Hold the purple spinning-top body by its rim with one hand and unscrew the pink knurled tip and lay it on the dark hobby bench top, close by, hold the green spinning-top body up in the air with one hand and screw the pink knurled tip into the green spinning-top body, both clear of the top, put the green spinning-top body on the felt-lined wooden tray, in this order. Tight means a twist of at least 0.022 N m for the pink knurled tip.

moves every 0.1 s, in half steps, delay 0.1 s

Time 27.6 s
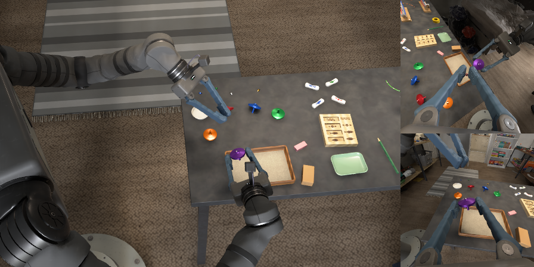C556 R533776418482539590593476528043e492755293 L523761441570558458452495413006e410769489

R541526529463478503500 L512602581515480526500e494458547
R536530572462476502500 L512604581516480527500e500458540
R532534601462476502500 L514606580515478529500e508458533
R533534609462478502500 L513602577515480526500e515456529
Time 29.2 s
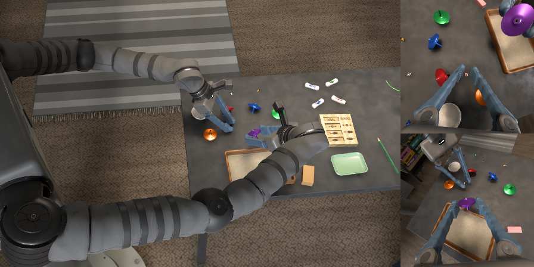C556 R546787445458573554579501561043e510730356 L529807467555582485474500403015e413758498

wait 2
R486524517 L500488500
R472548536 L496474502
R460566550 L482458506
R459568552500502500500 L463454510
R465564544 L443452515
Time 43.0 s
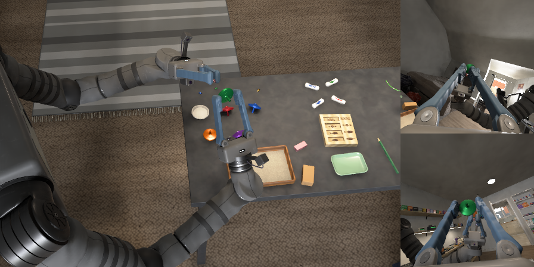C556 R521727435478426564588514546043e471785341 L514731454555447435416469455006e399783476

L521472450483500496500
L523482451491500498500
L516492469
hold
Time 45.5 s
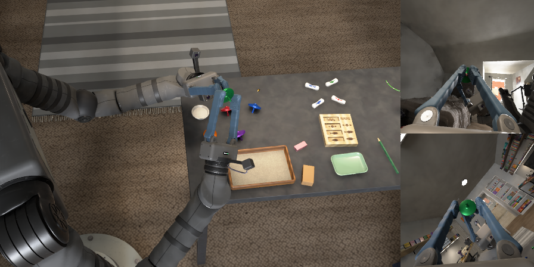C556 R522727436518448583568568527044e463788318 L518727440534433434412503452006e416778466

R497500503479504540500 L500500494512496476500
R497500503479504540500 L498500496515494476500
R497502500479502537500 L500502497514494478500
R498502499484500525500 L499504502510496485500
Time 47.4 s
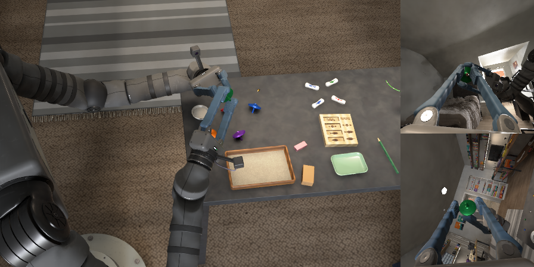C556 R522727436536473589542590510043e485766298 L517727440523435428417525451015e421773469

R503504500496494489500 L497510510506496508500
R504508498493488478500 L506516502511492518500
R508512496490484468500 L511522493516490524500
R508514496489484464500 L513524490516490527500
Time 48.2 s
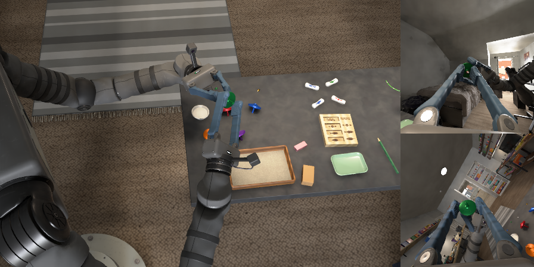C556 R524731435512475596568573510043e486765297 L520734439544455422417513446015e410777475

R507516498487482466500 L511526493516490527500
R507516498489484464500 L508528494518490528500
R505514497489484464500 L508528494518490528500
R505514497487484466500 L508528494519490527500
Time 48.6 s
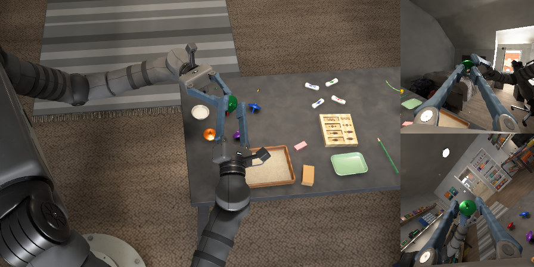C556 R525734435497481598581557513043e488763298 L522738438555472421419505442015e405777480

R505514497487484466500 L511526491520496522500
R505516497487482466500 L512526489524502518500e510472535
R505518497487482466500 L513526490527506515500
R505518497487482466500 L515526489530508515500
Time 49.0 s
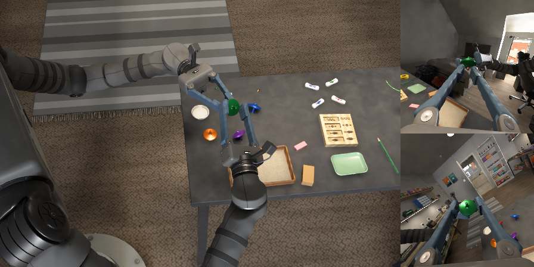C556 R526737434486489598589543518043e492760300 L523743436558488419419503441015e405775485

R505516497489484464500 L513526490530508515500
R505516497489484464500 L513526490530508515500
R504516495487484466500 L512528489528510516500
R503518497487484466500 L512528492528510513500
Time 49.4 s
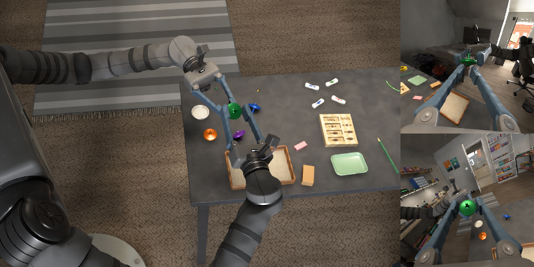C556 R527740434475501597594524525043e497755302 L526747434554507416416505446015e409767491

R503518497487482466500 L512530492528508513500
R505520497487482466500 L511530493528508513500
R504518495487482466500 L511530493530508515500
R504518495489484467500 L510526495527508515493
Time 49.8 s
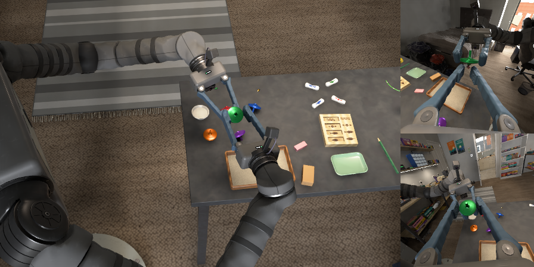C556 R527743433466514593594506533043e501749305 L528753433548525416413507452015e415759495

R503512497491490477500 L508510491519506511500
L506494487
hold
L502492494
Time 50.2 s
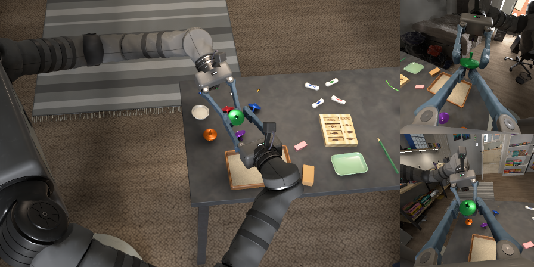C556 R528745433463523590592496539044e504745307 L529754431544537418411506456007e420751497

hold
hold
hold
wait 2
R500500500506500502500 L505498507
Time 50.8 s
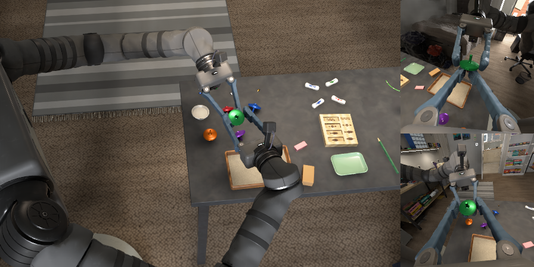C556 R528745433463523590592496539044e504744307 L529753431544537418411506456007e421751497

R500498500510500503500 L512496510
L520500501
L525508489
L527510481
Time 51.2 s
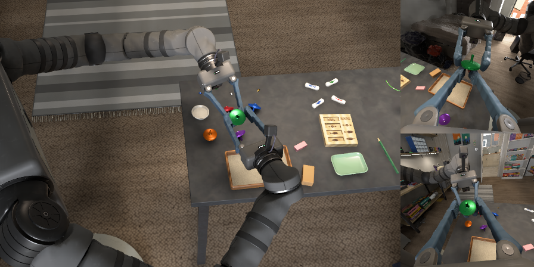C556 R528745433464519591592495538044e503746307 L531753431543537417410506456008e422750496

L521510478
L494508476
L465506476
L458500491
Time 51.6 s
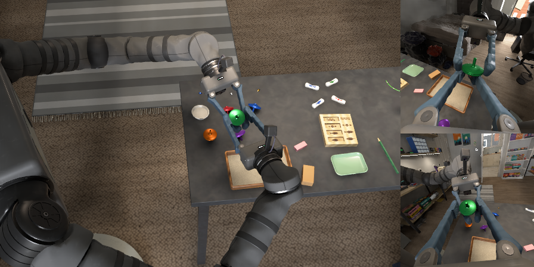C556 R528745433463518591592496538044e503746307 L532755427544537418411507456007e425750493

L470492514
L484486528
L491486529
L506490526
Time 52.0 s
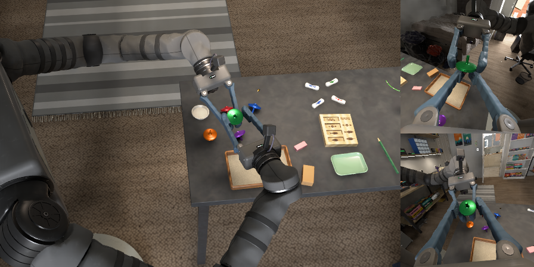C556 R527744433462518591592496539044e503747307 L528754429544537418411507455008e420752497

L522494521
L532502506
L532508487e526500475
L530512481
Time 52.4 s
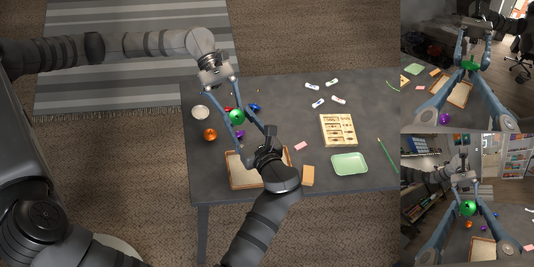C556 R528745433463518591592495538044e503747307 L531753431543537417410506456008e422750497

R493500499 L522510480
L494510476
L465506476
L458500491
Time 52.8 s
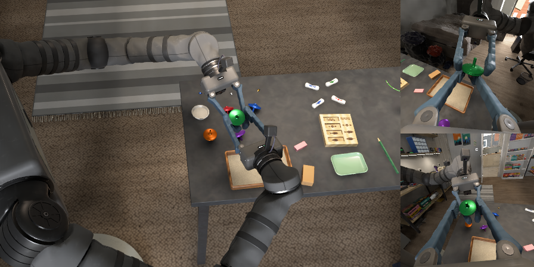C556 R528745433463518591592496538044e503746307 L532755427544537418411507456007e425751493

L470492514
L484488528
L491486529
L505490525
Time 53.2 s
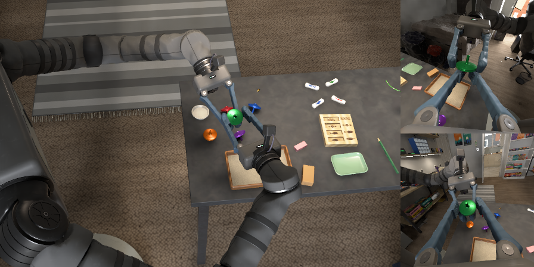C556 R527745433462518591592496539044e503747307 L528754429544537418411507455008e420752496

L523492519
L533500504
L532506487
L528510482
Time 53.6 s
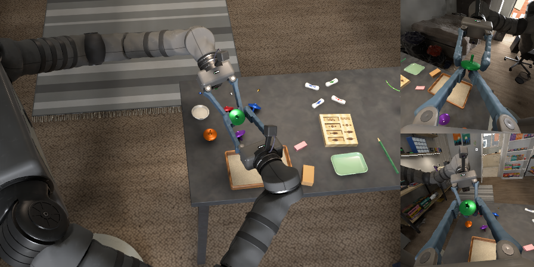C556 R528745433463518591592495538044e503746307 L531753431543537417410506456008e422750496

L521510481501498498500
L494510476
L465506476
L458500491
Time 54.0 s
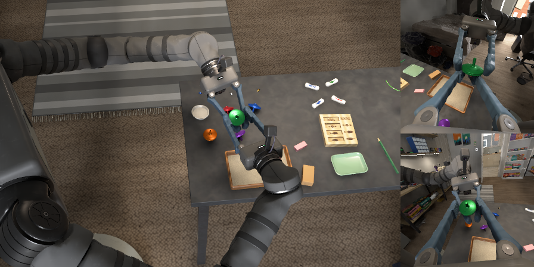C556 R528745433463518591592496538044e503746307 L532755427544537418411507455007e424750494

L470492514
L485488527
L491486529
L506488526
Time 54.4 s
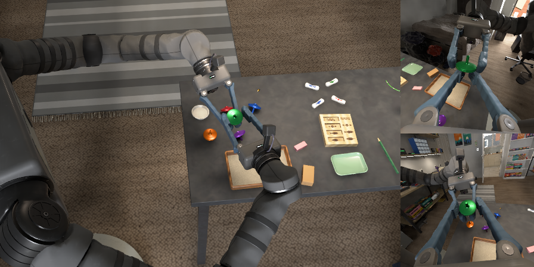C556 R527745433462518591592496539044e503747307 L528754429544537418411507455008e420752497

L523492519
L533500504
L532508487
L528510482
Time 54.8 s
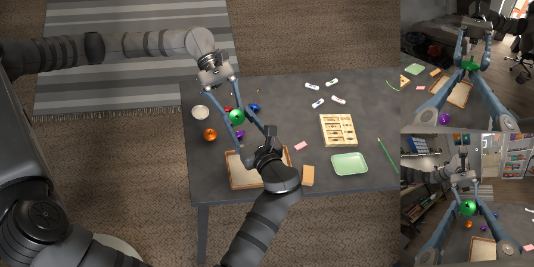C556 R528745433464518591592495538044e503746307 L531753431543537418410507456008e422750497

L521510481
L494508476e496518489
L465506476
L458498491
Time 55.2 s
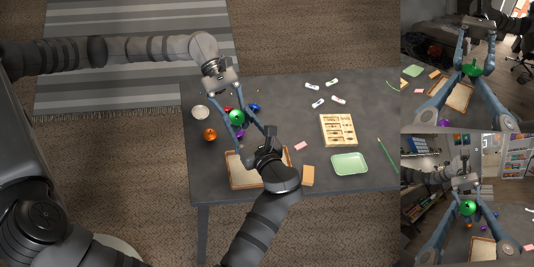C556 R528745433463518591592496538043e503746307 L532755427544537418411507456007e424750494

L470492514
L485488527
L491486529
L505490525
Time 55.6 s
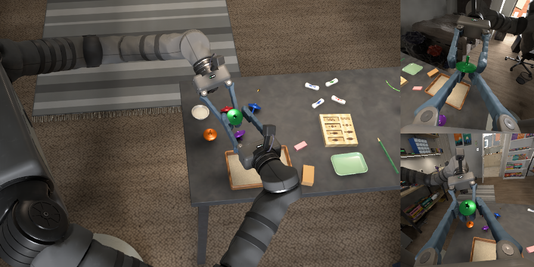C556 R527744433462518591592496539044e503747307 L528754429544537418411507455008e420752496

L523494519
L533500504
L532506487
L528510482
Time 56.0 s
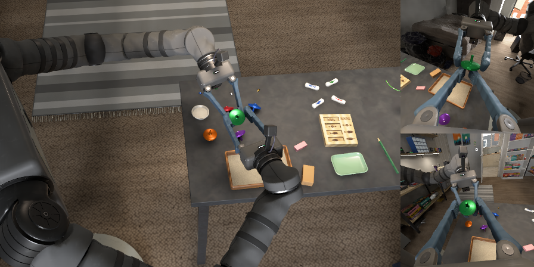C556 R528745433464519591592495538044e503746307 L531753430543537418410507456008e423750495

L522510480
L494510476
L465506476
L457496498
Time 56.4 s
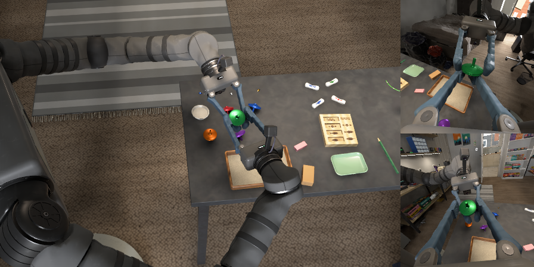C556 R528745432463519591592496538044e503746307 L532755427544537418411507455007e424751494

L470488527
R503502500500500500500 L493486533
R507502498 L506492521
L511498509
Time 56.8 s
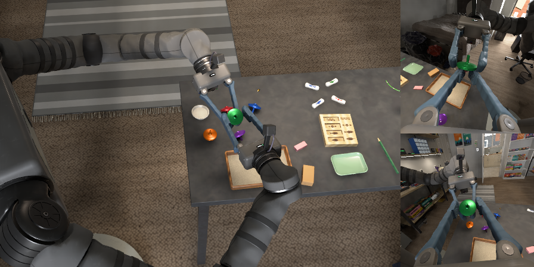C556 R527744433462518591592496539044e503747307 L528753430544537418411507455007e420752497

hold
hold
hold
hold
L506496508513500506500
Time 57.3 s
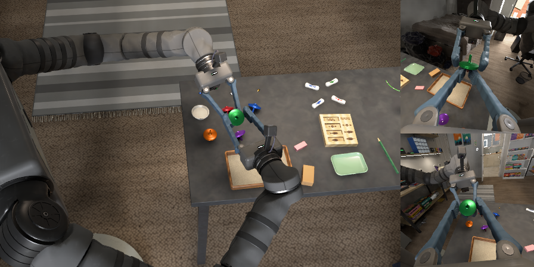C556 R528745433463518591592496539044e503747307 L529753430544537418411507456007e421751497

L513496516525498511500
L520500507523498509500
L519508493
L498510480
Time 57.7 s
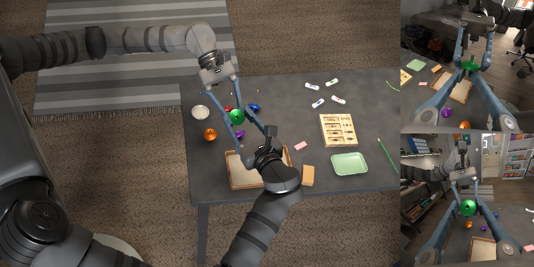C556 R528744433463518591592495538044e503747307 L531753431542547422410507456008e424745498

L474508478
L467498493
L478490513
L496490517
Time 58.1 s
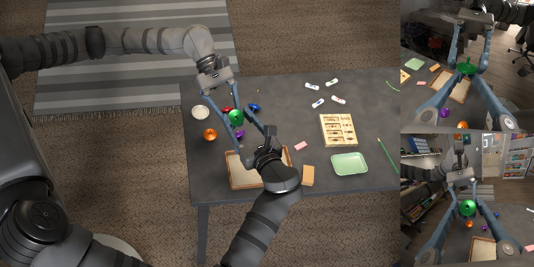C556 R527745433462518591592496539044e503747307 L528754429543549424411508455008e423745499

L508494512
L510498506
hold
hold
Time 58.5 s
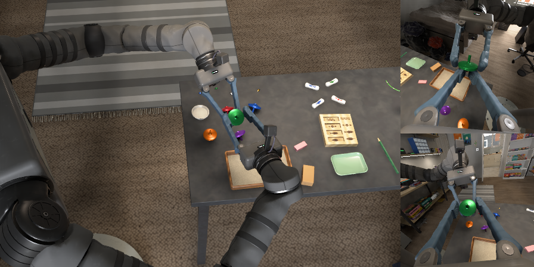C556 R528745433462518591592496539044e503747307 L529753431542549423411508456007e423744499

hold
R510502501505504497500 L514504502502492488500e492520494
R520506501508510494500 L527506505507486477500e484534491
R527508502511514491500 L536508507510480469500
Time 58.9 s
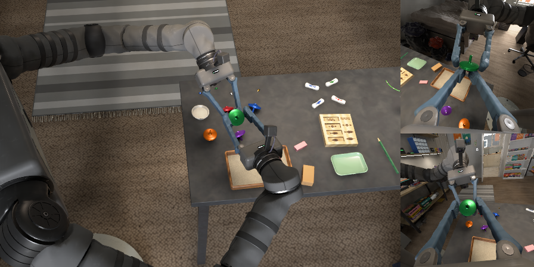C556 R528745433463518591592495538044e503747307 L530753431544548424411510455007e423745499

R529508503511516491500 L539508507511478465500
R531508503512514489500 L539506507510478464500
R531508503512514489500 L538506508510478464500
R531510503513516490500 L538506508510476464500
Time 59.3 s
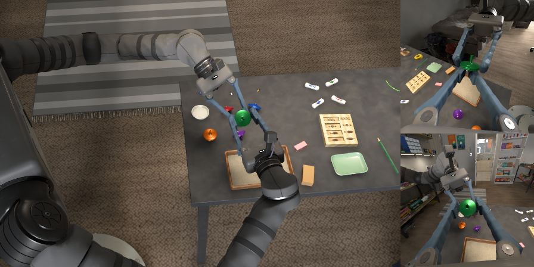C556 R533746433472514595595488530044e501750306 L536755432562542433421529446007e419752497

R530508502512516492500 L536504507510476467500
R529510503511516491500 L536504507510476467500
R531508503511516491500 L538504508510478464500
R529510503512514489500 L538504508510478464500
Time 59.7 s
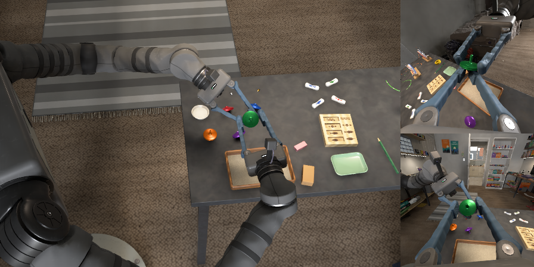C556 R539748434482508598596479519044e498755306 L544756434579530447440550438007e416761492

R530508502512514489500 L535504509510478464500
R530510502512514489500 L536502507511476465500
R530508502511516491500 L533504507510478467500
R520508501 L521500503507484477500
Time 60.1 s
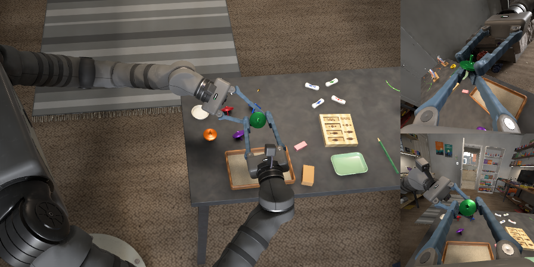C556 R544749434490502599596473510044e496759307 L549756435589516458458563435007e414768486

R510502501504506498500 L510498498
L503494497
hold
hold
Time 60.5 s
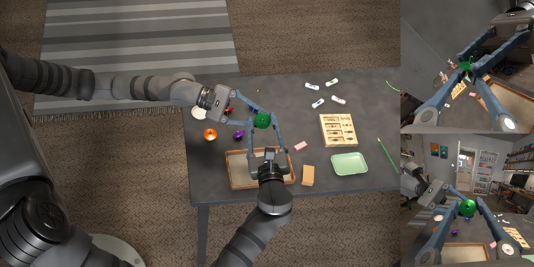C556 R546750434495499600595470505044e494761308 L552756435593508464469569435007e414773479

L498498499500500500493
hold
hold
hold
R502502501
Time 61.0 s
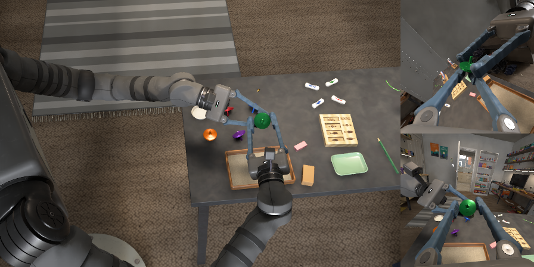C556 R546750434495499600595470505044e494761307 L552756435593508465469569435006e414773479

hold
R502504501500502500500
R502502501500506506500 L487498500500498497500
R503502500502512510500 L476500501498496496500
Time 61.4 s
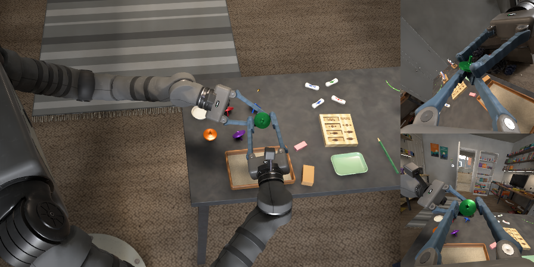C556 R546750434495499600595470504044e494761308 L552756435593508465469569435000e414773479

R506502500505518515500 L473498501498494493500
R508502499506522518500 L477498499496494492500
R514502499506524518500 L480496499498492490500
R517500499506526518500 L481494497498492490500
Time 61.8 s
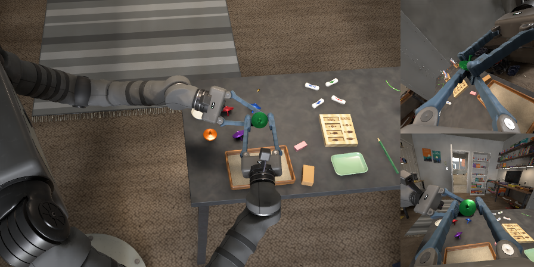C556 R544750434504496600598480496044e491764305 L550756436595505469474569433000e410777476

R520502498506528521500 L483492499498494490500
R523502498505532522500 L486492498496494489500e480528459
R521502500506534524500 L487490500496492489500e482528453
R520500498508532525500 L487488500496492489500e482528448
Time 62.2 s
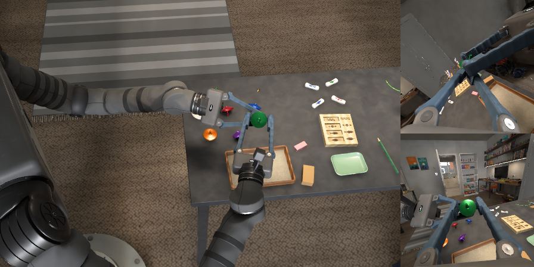C556 R545750435522495597598497478044e490762299 L549756437597500474481569430000e408782467

R520498498509532523500e557400467 L486486501498492487500e483526452
R520500496508530525500 L487488502499492489500e485522456
R522504493506532526500 L489490501498496493500e489514472
R523508491505534528500 L492490501498502499500e495504493
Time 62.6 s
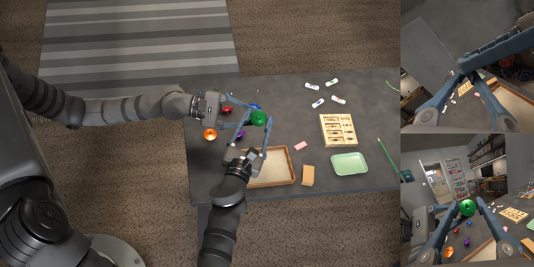C556 R545749435536493593593511464044e496750295 L549755437598495479488569429000e407785461

R524510494504536527500 L493492502500506503500
R522510493504536527500 L495490503502508504500
R522510493505536528500 L495488503502506504500
R521510491505534528500 L493488505502506504500
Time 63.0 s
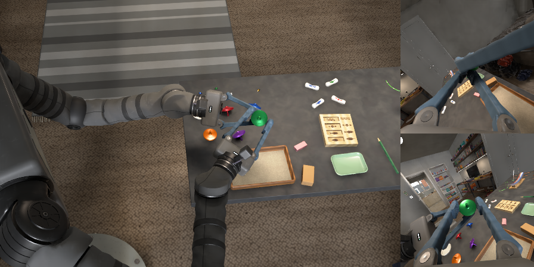C556 R546749435554497584581528449044e501743297 L549755437597498476484569430000e407785461

R519510493504534529500 L495486506500508503500
R518512491502534528500 L495486506500508503500
R516512493502526520500
R515514492
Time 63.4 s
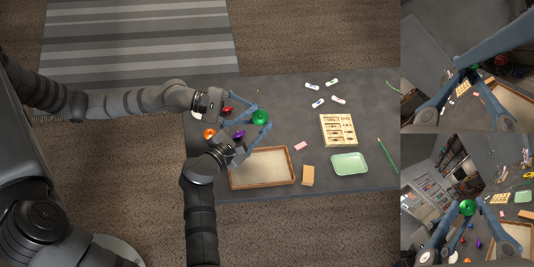C556 R546748435568504573564544437044e502746303 L549755437596501473480569431000e409782466

hold
hold
hold
L505498497
L518506489500500497510
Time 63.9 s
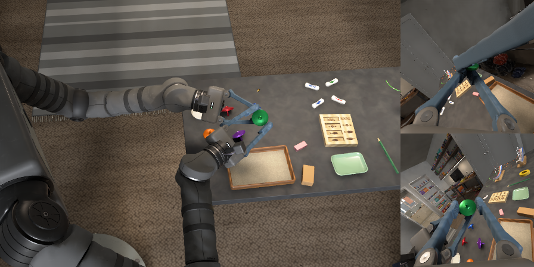C556 R547749435570505571562546436044e502748305 L550755437596502472479569431000e409782467

L516508487
L510506495500500500509
R499504502499500502500 L506512508
R499502502497498500500 L506522518499502502534
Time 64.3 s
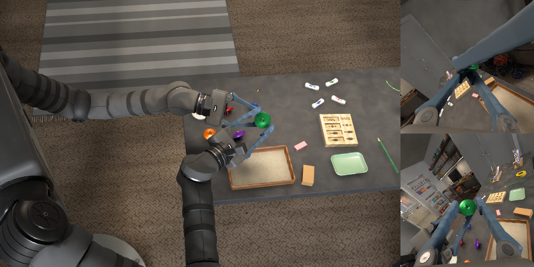C556 R548750433571506570560545434044e502748304 L552756436596501472479570431006e411781465

R501498498490488497500 L500526518493506505500
R504498495482476493500 L494522508487510510500
R506498492478468489500 L490514499481512513500
R506500492475464489500 L488512495480514514500
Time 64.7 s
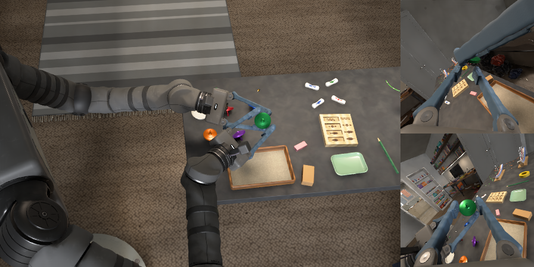C556 R549750433566509575567539437044e503744302 L552760438595502468475565429039e410780470

R505498494473464488500 L485510496480514514500
R505498494473464488500 L484510497480514514500
R504498493473464488500 L485510496481514516500
R505498491475464489500 L487510497480514517500
